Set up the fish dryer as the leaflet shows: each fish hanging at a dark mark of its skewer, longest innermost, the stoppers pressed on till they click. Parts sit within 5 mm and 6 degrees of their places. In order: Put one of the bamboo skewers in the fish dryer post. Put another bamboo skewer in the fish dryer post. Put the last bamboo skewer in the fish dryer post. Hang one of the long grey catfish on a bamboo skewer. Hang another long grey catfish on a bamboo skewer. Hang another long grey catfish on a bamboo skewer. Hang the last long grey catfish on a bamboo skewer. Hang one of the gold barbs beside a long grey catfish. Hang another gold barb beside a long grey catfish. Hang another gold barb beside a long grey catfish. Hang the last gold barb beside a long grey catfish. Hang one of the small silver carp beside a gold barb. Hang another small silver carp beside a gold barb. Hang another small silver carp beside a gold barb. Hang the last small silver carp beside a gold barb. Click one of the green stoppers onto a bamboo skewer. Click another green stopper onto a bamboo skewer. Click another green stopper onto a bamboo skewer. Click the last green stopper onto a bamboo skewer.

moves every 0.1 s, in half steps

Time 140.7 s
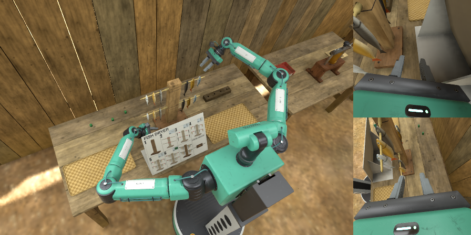C556 R558777530439572467454502589038e664747489 L492840442573557538530524408037e438788331

L507498500
hold
hold
hold
hold
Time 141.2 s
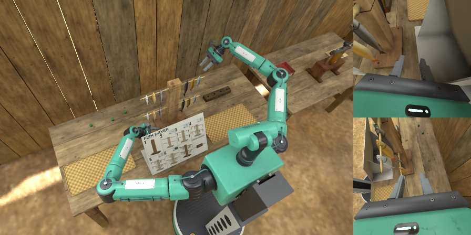C556 R558777530439572467454502589038e663747489 L493840442573557538530524408037e438788331

B501504501
B501510503
B502518505
B503526507
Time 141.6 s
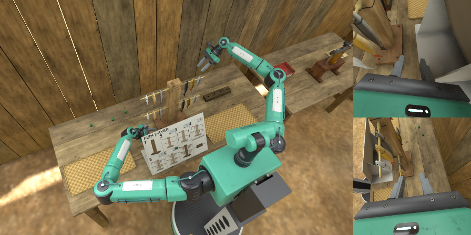C556 R553777529439572467454502589038e659747488 L489840440572557539530524408037e434788329

L496500495 B505533509
B506540510
B506546512
R500498497 B506552514
